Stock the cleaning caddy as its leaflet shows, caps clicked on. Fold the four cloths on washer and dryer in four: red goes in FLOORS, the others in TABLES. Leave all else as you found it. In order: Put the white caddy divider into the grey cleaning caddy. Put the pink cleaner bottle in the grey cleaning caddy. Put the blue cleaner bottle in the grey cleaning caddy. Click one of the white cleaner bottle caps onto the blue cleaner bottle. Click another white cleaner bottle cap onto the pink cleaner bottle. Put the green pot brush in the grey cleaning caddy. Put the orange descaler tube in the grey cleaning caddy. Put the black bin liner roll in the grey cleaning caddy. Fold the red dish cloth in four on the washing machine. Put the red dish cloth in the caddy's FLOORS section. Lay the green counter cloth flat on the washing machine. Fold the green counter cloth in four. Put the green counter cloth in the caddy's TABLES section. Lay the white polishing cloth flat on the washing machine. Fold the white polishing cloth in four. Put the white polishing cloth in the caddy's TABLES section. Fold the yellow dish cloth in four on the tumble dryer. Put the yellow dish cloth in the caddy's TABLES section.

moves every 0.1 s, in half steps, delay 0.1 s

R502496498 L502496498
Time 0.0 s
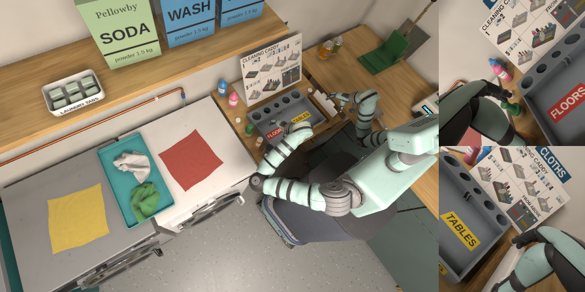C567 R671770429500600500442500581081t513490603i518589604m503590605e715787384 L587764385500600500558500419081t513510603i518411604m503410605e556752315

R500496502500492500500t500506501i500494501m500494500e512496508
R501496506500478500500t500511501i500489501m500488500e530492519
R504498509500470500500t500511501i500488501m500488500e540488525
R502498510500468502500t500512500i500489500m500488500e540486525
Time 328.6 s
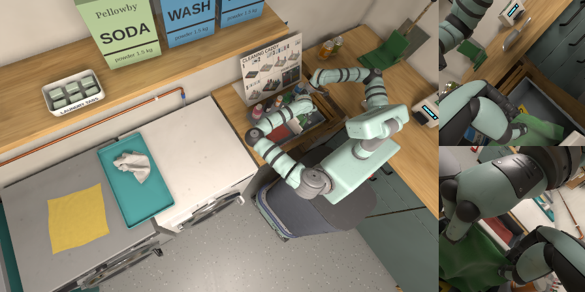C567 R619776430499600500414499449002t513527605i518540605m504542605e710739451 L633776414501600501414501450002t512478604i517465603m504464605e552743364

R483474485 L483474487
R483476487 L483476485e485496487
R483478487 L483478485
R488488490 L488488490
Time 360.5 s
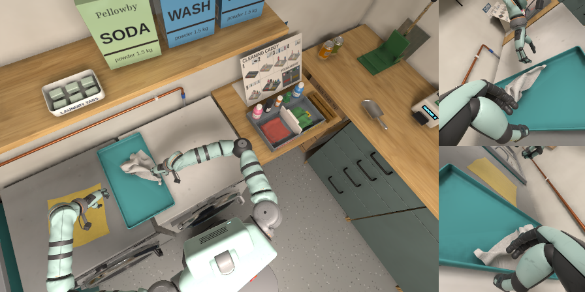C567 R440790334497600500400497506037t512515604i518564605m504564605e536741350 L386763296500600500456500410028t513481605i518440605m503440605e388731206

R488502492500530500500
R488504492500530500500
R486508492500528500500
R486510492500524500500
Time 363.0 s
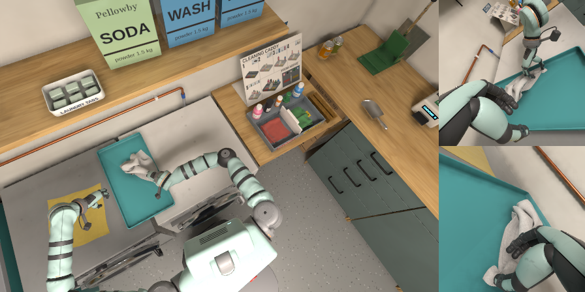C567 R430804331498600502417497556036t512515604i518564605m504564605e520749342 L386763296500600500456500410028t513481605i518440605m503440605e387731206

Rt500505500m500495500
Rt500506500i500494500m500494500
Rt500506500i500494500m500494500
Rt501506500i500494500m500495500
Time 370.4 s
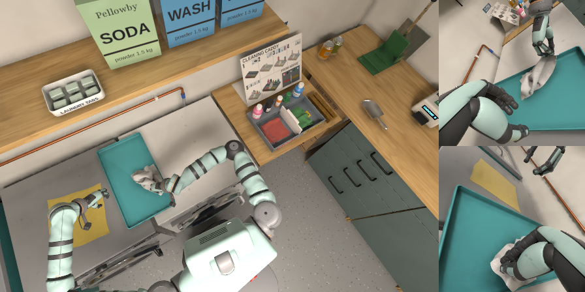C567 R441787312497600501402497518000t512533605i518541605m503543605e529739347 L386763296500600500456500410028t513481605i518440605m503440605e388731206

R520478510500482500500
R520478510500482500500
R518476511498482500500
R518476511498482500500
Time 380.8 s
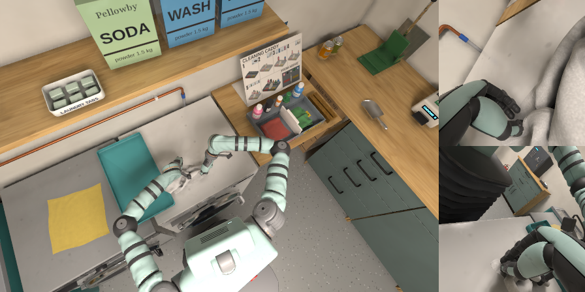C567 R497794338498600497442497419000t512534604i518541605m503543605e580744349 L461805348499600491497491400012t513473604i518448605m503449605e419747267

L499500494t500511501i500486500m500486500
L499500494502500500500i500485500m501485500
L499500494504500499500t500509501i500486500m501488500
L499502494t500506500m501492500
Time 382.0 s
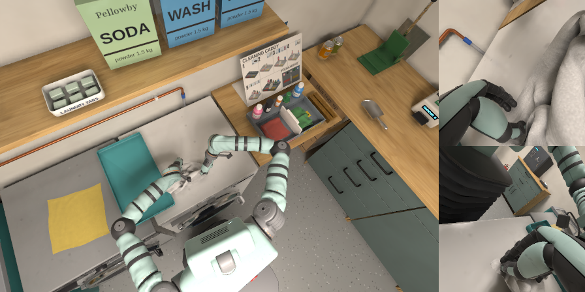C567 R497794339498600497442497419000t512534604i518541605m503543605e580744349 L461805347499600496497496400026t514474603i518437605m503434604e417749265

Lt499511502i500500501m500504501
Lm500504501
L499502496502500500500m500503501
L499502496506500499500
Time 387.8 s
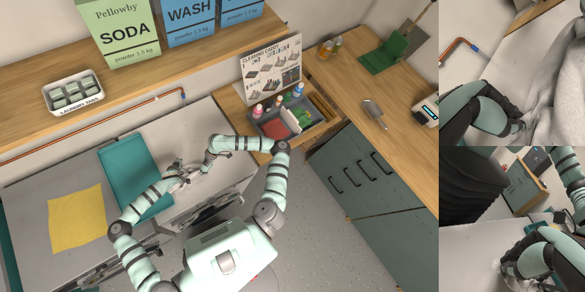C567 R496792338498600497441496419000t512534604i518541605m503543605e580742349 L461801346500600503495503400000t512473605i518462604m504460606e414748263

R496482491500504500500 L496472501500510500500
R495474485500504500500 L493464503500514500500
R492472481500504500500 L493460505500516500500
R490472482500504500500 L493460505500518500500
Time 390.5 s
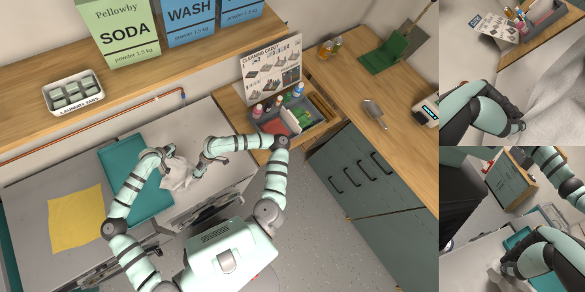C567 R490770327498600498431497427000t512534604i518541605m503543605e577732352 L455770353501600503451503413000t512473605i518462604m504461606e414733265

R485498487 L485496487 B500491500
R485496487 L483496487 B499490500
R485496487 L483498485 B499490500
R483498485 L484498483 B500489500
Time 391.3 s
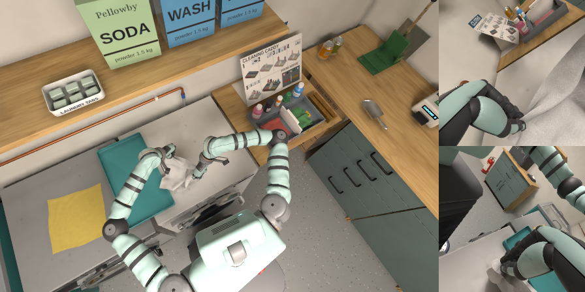C567 R489770326498600498431497427000t512534604i518541605m503543605e576733359 L455771353501600503451503413000t512473605i518462604m504461606e415734264

R476498480 L478496480 B500485501
R475498478 L475496478 B500485500
R473496479 L473498479 B499484500
R473496479 L473498479 B499484500
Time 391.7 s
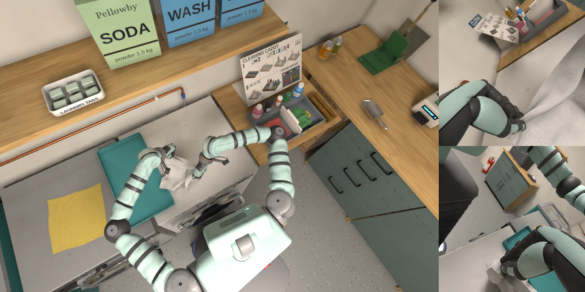C567 R489770326498600497431497427000t512534604i518541605m503543605e574734363 L455770353501600503451503413000t512473605i518462604m504461606e417735264

R475496478 L475496478 B500483500
R475498478 L473496479 B500483500
R473498479 L473498479 B500483500
R473496479 L475498478 B500484500
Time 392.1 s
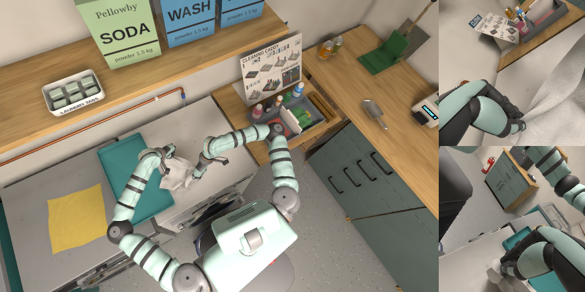C567 R489770326498600498431497427000t512534604i518541605m503543605e573734368 L455770353501600503451503413000t512473605i518462604m504461606e420735263

R473496479 L473496477 B499484500
R473498479 L473496477 B499484500
R475498476 L475496478 B500484501
R478496480 L476496480 B500484501
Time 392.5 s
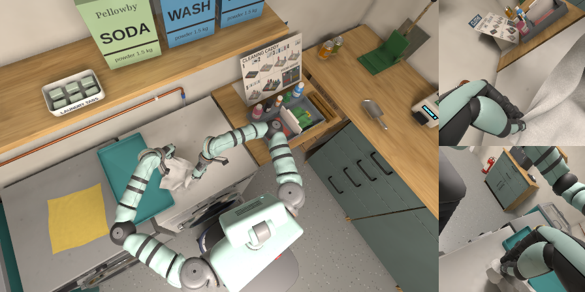C567 R489770326498600498431497427000t512534604i518541605m503543605e572734371 L455770352501600503451503413000t512473605i518462604m504461606e422736262

R478496482 L476498482 B500485500
R478498482 L480498483 B500486500
R478498482 L480498481 B500486500
R480498481 L480496481 B499487500
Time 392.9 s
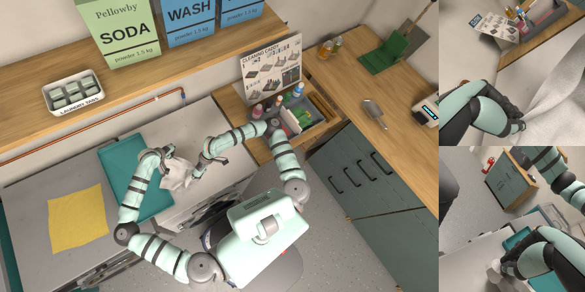C567 R489770326498600498431497427000t512534604i518541605m503543605e570734374 L455770353501600503451503413000t512473605i518462604m504461606e426736261

R482496483 L482496483 B499488500
R485496485 L483496485 B500489500
R485498487e480494494 L483498487 B500490500
R486498491 L486498489 B500491500
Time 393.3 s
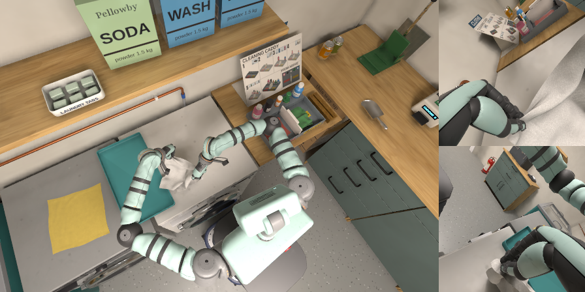C567 R489770326498600498431497427000t512534604i518541605m503543605e570734375 L455770352501600503451503413000t512473605i518462604m504461606e429736260

R488496490 L488496488 B500492500
R492496489 L490496490 B500493500
R494498491 L494496491 B500494500
R495498493 L497496493 B500495500
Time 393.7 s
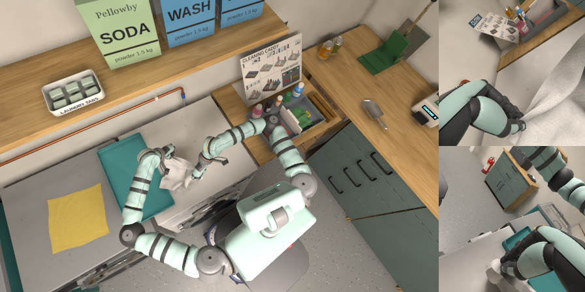C567 R489770326498600498431497427000t512534604i518541605m503543605e570733376 L454770352501600503451503413000t512473605i518462604m504461606e431736260

R495496495 L497498494 B500496500
R497496496 L497498496
Le500496502
hold
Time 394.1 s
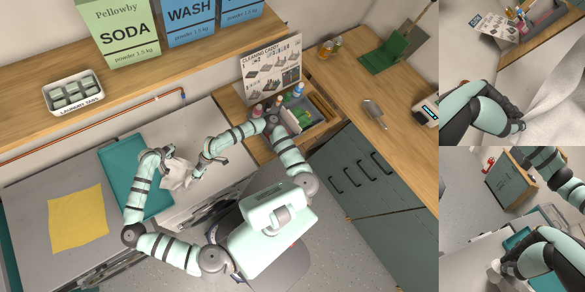C567 R489770326498600497431497427000t512534604i518541605m503543605e569733377 L455770353501600503451503413000t512473605i518462604m504461606e432736260

hold
hold
hold
R495480495500502500500 L500480502500506500500
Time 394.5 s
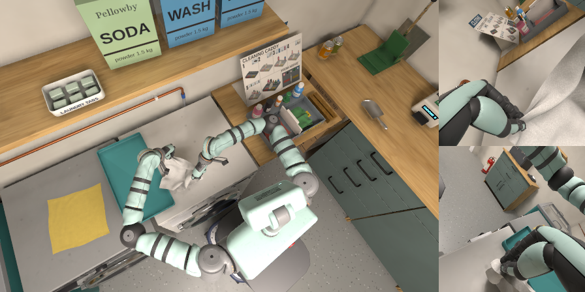C567 R489770326498600498431497427000t512534604i518541605m503543605e569733377 L454770352501600503451503413000t512473605i518462604m504461606e431735260

R486464491500506500500 L499462506500514500500
R484458489500506500500 L497456507500516500500
R484458489500506500500 L497458507500516500500
R485458487500506500500 L498458509500514500500
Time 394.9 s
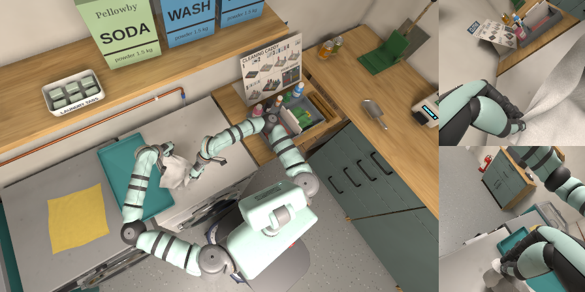C567 R486764325498600498429497429000t512534604i518541605m503543605e567728376 L454764354502600502444503417000t512473605i518462604m504461606e432733263

R486456489500506502500 L498458509500514500500
R484456489500506502500 L499456506500516500500
R484458489500508500500 L497456507500516502500
R486460489500508500500 L497458507500514502500
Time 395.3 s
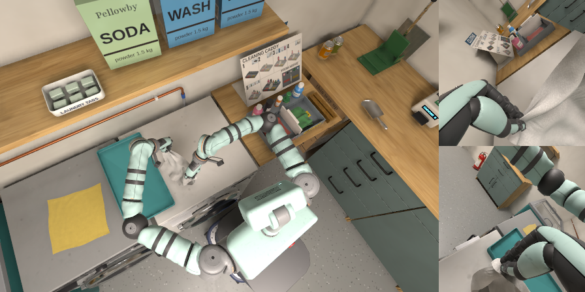C567 R482755322497600498426497433000t512534604i518541605m503544605e563722373 L452756355502600502435503424000t512473605i518462604m504461606e434729268

R486458489500506502500 L497458507500514500500
R484458489500506502500 L498458509500516500500
R486460491500506500500 L500460508500514500500
R493474493 L501474504500508500500
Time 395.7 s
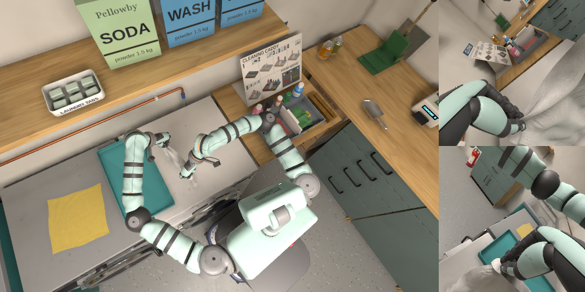C567 R478747320497600498423497437000t512534604i518541605m503544605e559716370 L451747357502600502426503433000t512473605i518462604m504461606e438725274

hold
L504496497500500502500
hold
hold
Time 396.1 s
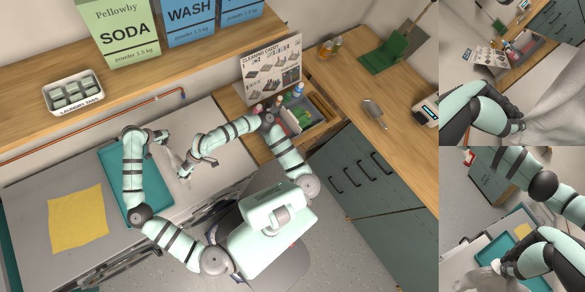C567 R476744319498600498422497438000t512534604i518541605m503544605e558713369 L451744358502600502424503435000t512473605i518462604m504461606e439723276

hold
hold
R504498499 L504498499
R506498501 L504498501
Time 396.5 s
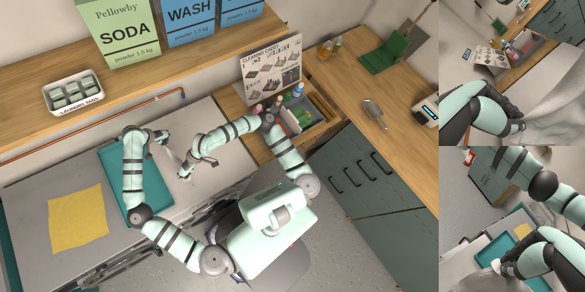C567 R476744319497600498422497438000t512534604i518541605m503544605e558714369 L451744358502600502424503435000t512473605i518462604m504461606e439723275

hold
hold
hold
hold
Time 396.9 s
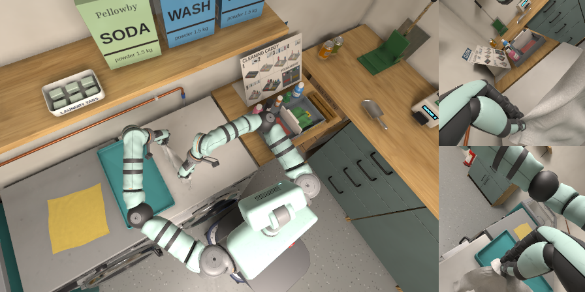C567 R477744320497600498422497438000t512534604i518541605m503544605e559714369 L451744358502600502424503435000t512473605i518462604m504461606e439723276

hold
hold
hold
hold
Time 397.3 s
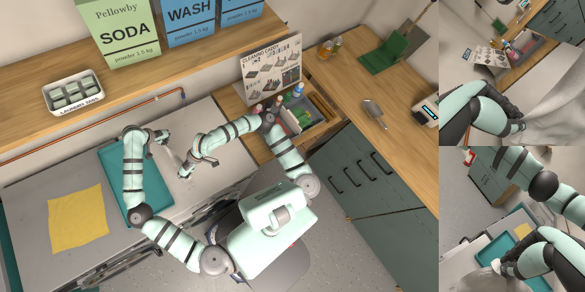C567 R477744319497600498422497438000t512534604i518541605m503544605e559714369 L451744358502600502424503435000t512473605i518462604m504461606e439723276

hold
hold
hold
hold
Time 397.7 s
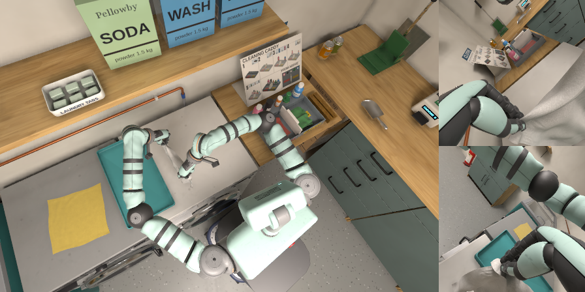C567 R477744320497600498422497438000t512534604i518541605m503544605e559714369 L451744358502600502424503435000t512473605i518462604m504461606e439723276

hold
hold
hold
hold
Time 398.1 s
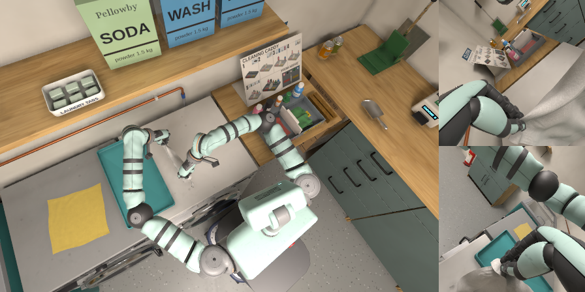C567 R477744320497600498422497438000t512534604i518541605m503544605e559714369 L451744358502600502424503435000t512473605i518462604m504461606e439723276

hold
hold
hold
hold
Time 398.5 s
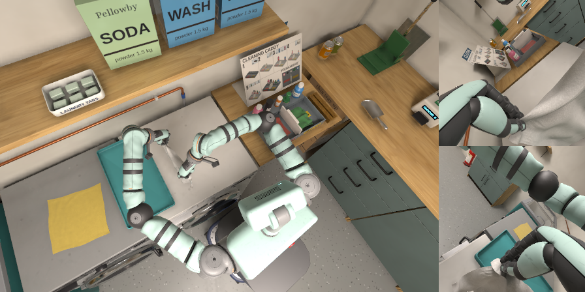C567 R477744320497600498422497438000t512534604i518541605m503544605e559714369 L451744358502600502424503435000t512473605i518462604m504461606e439723276

hold
hold
hold
R494498491500506500500 L496498491
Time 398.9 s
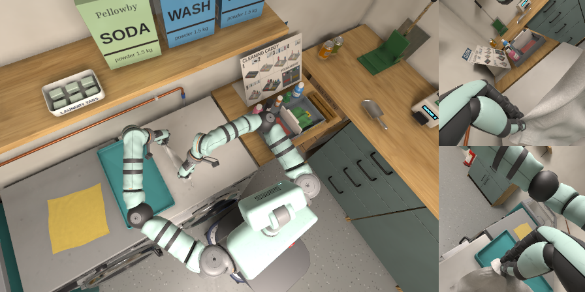C567 R477744320497600498422497438000t512534604i518541605m503544605e559714369 L451744358502600502424503435000t512473605i518462604m504461606e439723276

R486498482500510500500 L489498484500502500500
R486500478500512500500 L484498481
R486500478500512500500 L482500481500502500500
R484498481500512502500 L484500483
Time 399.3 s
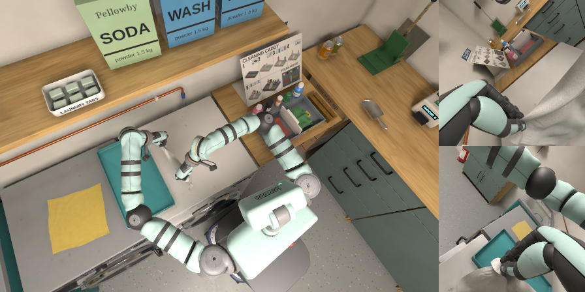C567 R474744317498600498418497443000t512534604i518541605m503544605e556712367 L448744356502600502423503436000t512473605i518462604m504461606e438723274

R484498481500514502500 L487498484500502500500
R486500480500514500500 L485498485
R486500480500512500500 L484500483500502500500
R486500480500512502500 L486500482
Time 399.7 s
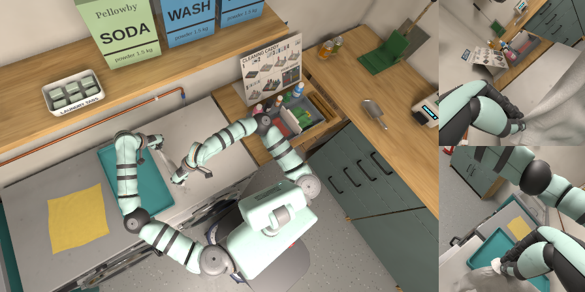C567 R470745313498600499412497452000t512534604i518541605m503544605e553709364 L444745352502600502423503437000t512473605i518462604m504461606e437724271

R486498482500512502500 L487498484500502500500
R494498489 L492498491
hold
hold
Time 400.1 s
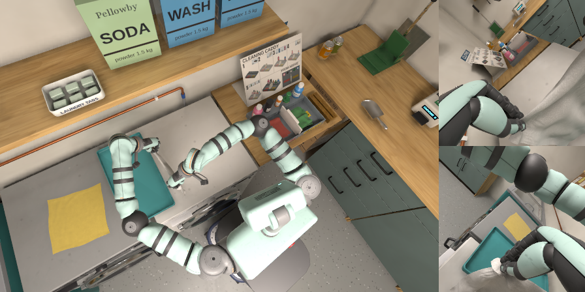C567 R466745309497600499409497458000t512534604i518541605m503544605e550707361 L441745349503600502422503438000t512473605i518462604m504461606e436725269

hold
hold
L504496497
hold
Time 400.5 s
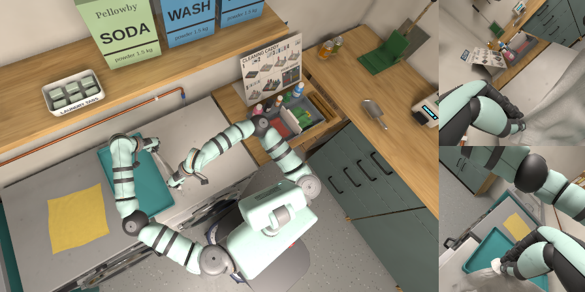C567 R467745309497600499409497458000t512534604i518541605m503544605e550707361 L441745350502600502422503438000t512473605i518462604m504461606e436725269

hold
L504496499
hold
hold
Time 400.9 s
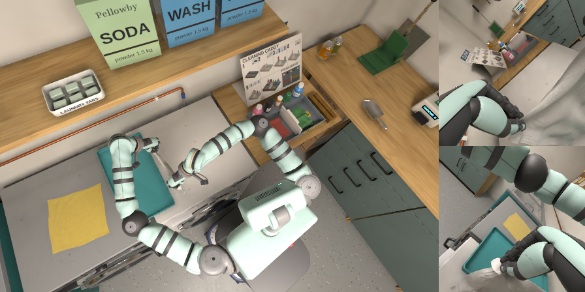C567 R467745309497600499409497458000t512534604i518541605m503544605e550707361 L441745349503600502422503438000t512473605i518462604m504461606e436725269

hold
hold
hold
hold
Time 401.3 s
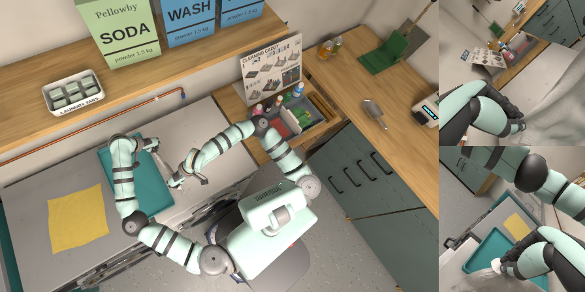C567 R467745309497600499409497458000t512534604i518541605m503544605e550707361 L441745349503600502422503438000t512473605i518462604m504461606e436725269

hold
R509504502500502500500 L509504502
R513512504 L513512504
R513514506 L513516506
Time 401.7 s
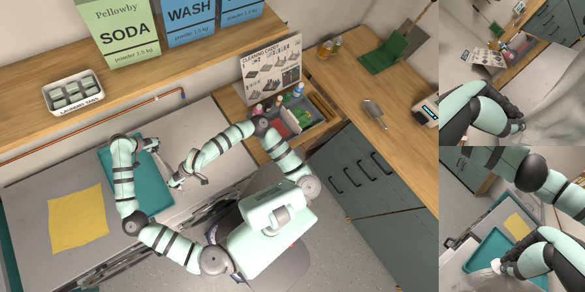C567 R467746309497600499409497459000t512534604i518541605m503544605e550707361 L441746350503600502422503438000t512473605i518462604m504461606e436725269

R513516506 L513516506
R513516506 L513514506
R513514506 L513512506
R516512509 L518512507
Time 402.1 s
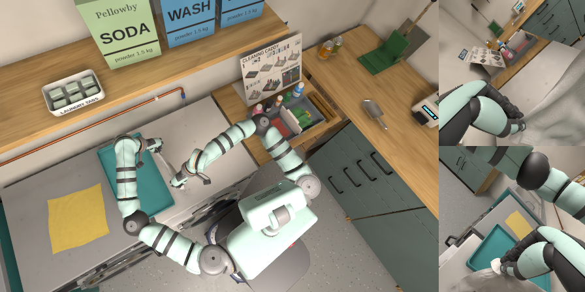C567 R469750311497600499409497459000t512534604i518541605m503544605e552709363 L443750351503600502422503438000t512473605i518462604m504461606e436727270

R520510510 L522510510
R525508511 L523508512
R523508512 L522508510
R523508512 L522508510
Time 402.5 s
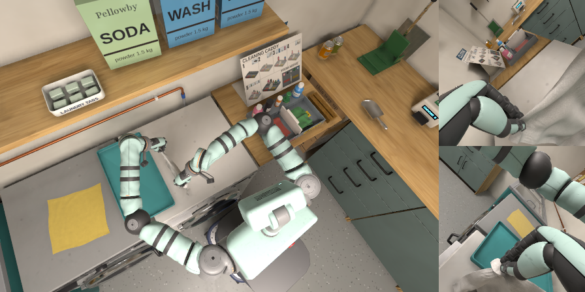C567 R473753313497600499409497459000t512534604i518541605m503544605e555711366 L447753354502600502422503438000t512473605i518462604m504461606e436729271

R522508510 L522508510
R522508510 L523508512e507500513
R521508512e519504513 L523508512
R523514512 L525512511
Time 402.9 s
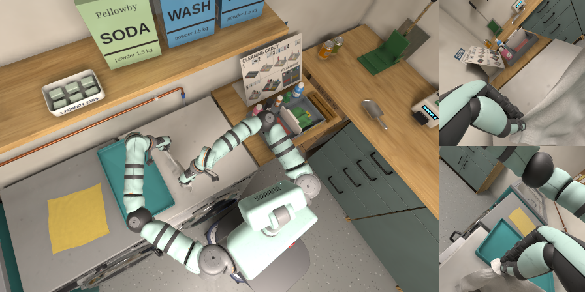C567 R477756316497600499409497459000t512534604i518541605m503544605e559712369 L451756356502600502422503438000t512473605i518462604m504461606e437730273

R525520513500498498500 L525520511
R527522513 L525522513
R527522515 L527522515
R527522515 L527522513
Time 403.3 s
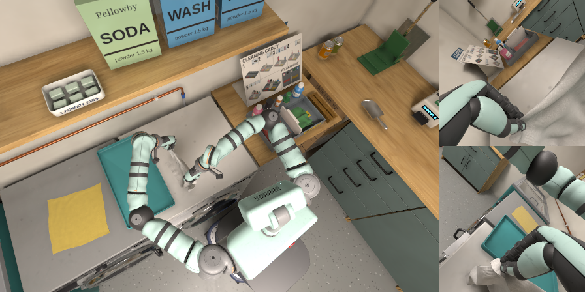C567 R482760319498600499409497458000t512534604i518541605m503544605e564714372 L456760359503600502422503438000t512473605i518462604m504461606e438732275

R527522513500498500500 L527522513
R525522513 L525522513500502500500
R525522513 L525522513
R527524513 L527522513
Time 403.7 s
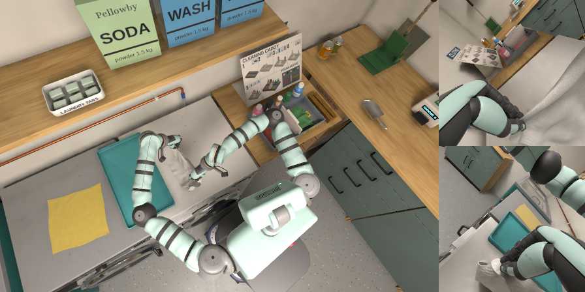C567 R487766322497600498409497458000t512534604i518541605m503544605e569718376 L462766363503600502421503439000t512473605i518462604m504461606e440735278

R525522513502498500500 L527520513
R525522513 L525520513
R525522513 L525522513
R525522513 L525522513
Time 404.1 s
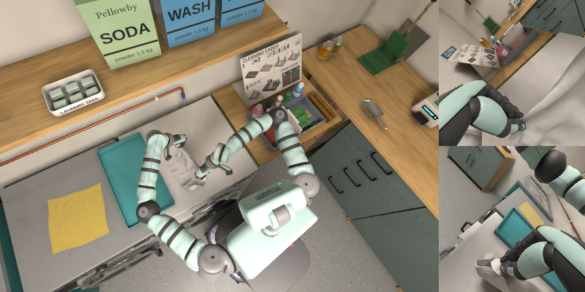C567 R493771326497600499410497457000t512534604i518541605m503544605e575722378 L467771366503600502421503439000t512473605i518462604m504461606e443738281

R525524513500498500500 L527522513
R527522513 L525522511
R527522513 L525522511
R525522513500498500500 L525522513502502500500
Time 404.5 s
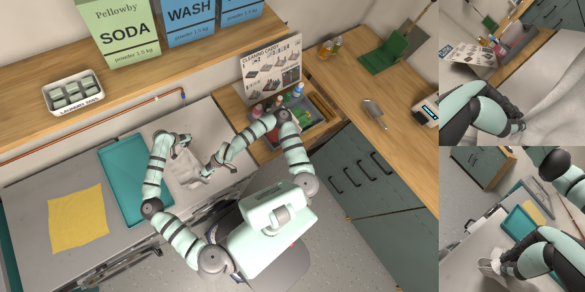C567 R498777329497600499410497456000t512534604i518541605m503544605e581726380 L472777369502600501421503439000t512473605i518462604m504461606e446742284

R525522511 L525522513
R525522511 L525522513
R525522513 L525522511
R525522513 L525522511500500502500
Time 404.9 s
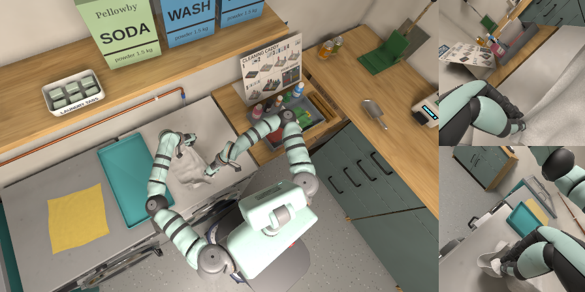C567 R504782332497600499411497455000t512534604i518541605m503544605e587730381 L478783373503600502420503440000t512473605i518462604m504461606e449745288

R525524511500498500500 L525522511
R525524513 L525522511
R525522513 L525520513
R523522512 L525520513
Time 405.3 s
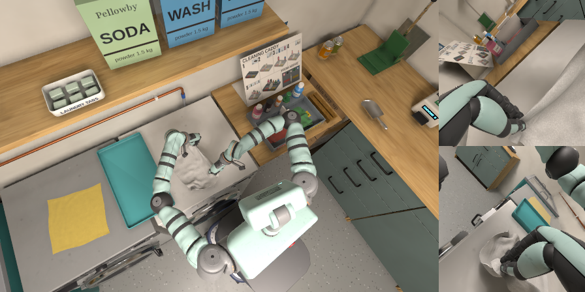C567 R509788336497600499411497454000t512534604i518541605m503544605e594733382 L483788376502600502420503440000t512473605i518462604m504461606e453747291

R523522512500498500500 L525522511500502500500
R525522511 L525522511
R525522511 L523520512
R523522514 L523522512
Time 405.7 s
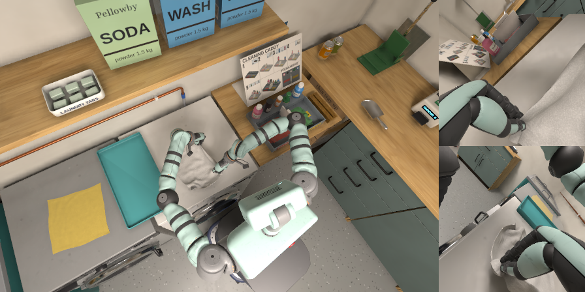C567 R514794339497600498411496454000t512534604i518541605m503544605e600736382 L488794380502600501420503440000t512473605i518462604m504461606e458750295

R523522512 L525522511
R525522511502498500500 L525520511
R523520512 L522518510
R514512508 L513512506
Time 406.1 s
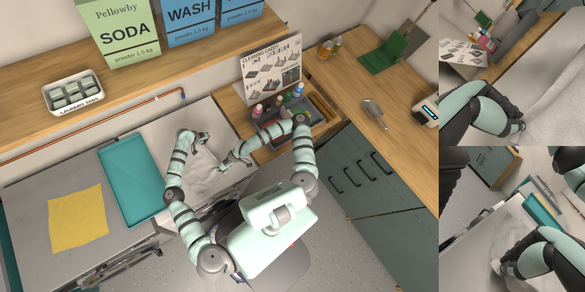C567 R520799342497600499412497453000t512534604i518541605m503544605e606738382 L494799383502600501420503440000t512473605i518462604m504461606e464752298

L504502499
hold
hold
hold
